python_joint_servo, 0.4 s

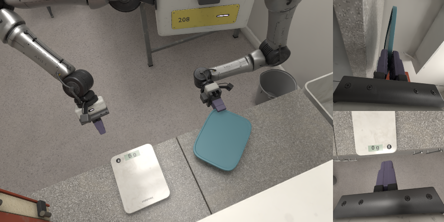R joints 11 97 -55 138 21 -31 -120, 325 -379 1031, 54 21 -82, 36 -93 0, 0. L joints -4 21 -80 105 -90 -97 7, 235 72 916, 96 27 0, 0 0 100, 9. Torso joints 488. Base. Camera 700 -162 1760, -50 1 -87, 10 99 -4
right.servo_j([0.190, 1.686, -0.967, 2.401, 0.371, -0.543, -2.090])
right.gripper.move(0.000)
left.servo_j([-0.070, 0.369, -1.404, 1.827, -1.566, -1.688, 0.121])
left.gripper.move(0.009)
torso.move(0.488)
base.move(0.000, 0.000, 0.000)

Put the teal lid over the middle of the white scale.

right.servo_j([0.190, 1.685, -0.968, 2.401, 0.369, -0.543, -2.089])
left.servo_j([0.028, 0.301, -1.446, 1.865, -1.495, -1.558, 0.002])
left.gripper.move(0.006)
